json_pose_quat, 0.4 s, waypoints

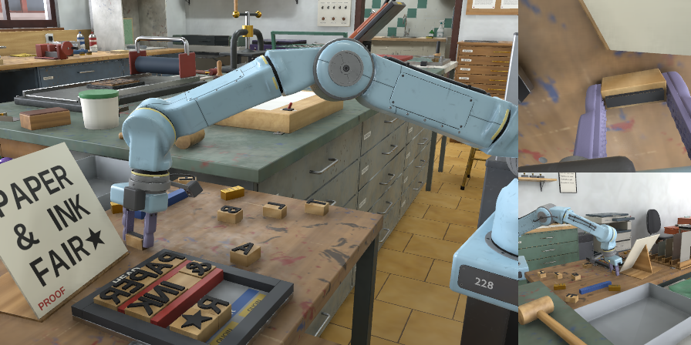R 552 -514 18, 18 2 -98, 6 -100 -1, 41. Base. Camera 1044 132 388, -74 -60 -30, -63 78 0
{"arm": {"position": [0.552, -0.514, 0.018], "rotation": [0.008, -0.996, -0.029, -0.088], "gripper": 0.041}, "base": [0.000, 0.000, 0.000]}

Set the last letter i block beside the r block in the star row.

{"arm": {"position": [0.555, -0.500, 0.056], "rotation": [0.009, -0.995, -0.033, -0.089], "gripper": 0.035}}
